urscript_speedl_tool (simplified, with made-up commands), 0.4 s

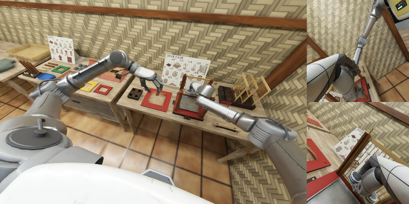R 318 622 625, -1 97 26, -3 -26 96, 4, tips 16 36 134, 17 66 135, 7 47 77, -11 44 70. L 2 407 423, 33 94 -10, -90 35 27, 44, tips 14 -20 134, 25 -81 136, 6 -81 135, -11 -82 131. Base. Camera 735, 0 77 64, 100 0 0

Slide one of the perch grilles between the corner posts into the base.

right: speedl(in_tool([0.001, 0.006, -0.024, 0.00, 0.00, 0.00]), a=5)
right: rq_move(245)
right: set_thumb([0.000, 0.000, 0.000])
right: set_index([0.000, 0.000, 0.000])
right: set_middle([0.001, 0.001, 0.003])
right: set_ring([0.000, 0.000, 0.000])
left: speedl(in_tool([0.000, 0.000, 0.000, 0.00, 0.00, 0.00]), a=5)
left: rq_move(145)
left: set_thumb([0.000, 0.000, 0.000])
left: set_index([0.000, 0.000, 0.000])
left: set_middle([0.000, 0.000, 0.000])
left: set_ring([0.000, 0.000, 0.000])
set_base([0.000, 0.000, 0.000])
